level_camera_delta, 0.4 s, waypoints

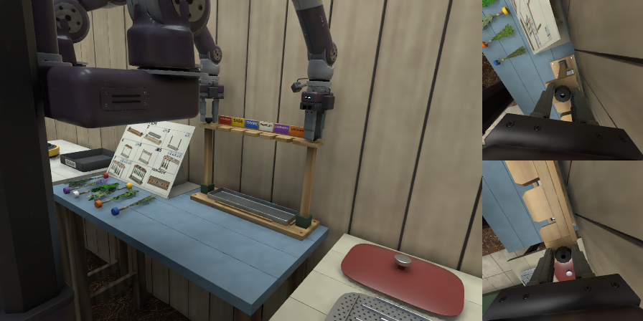R 218 148 868, 0 100 0, 71 0 70, 35. L -112 147 1112, -1 100 -1, 91 1 42, 35. Base. Camera 1277, 1 26 96, 100 -5 0

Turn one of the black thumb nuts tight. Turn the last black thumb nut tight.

R500499500500398500500 L500500501501399500500 B501499500
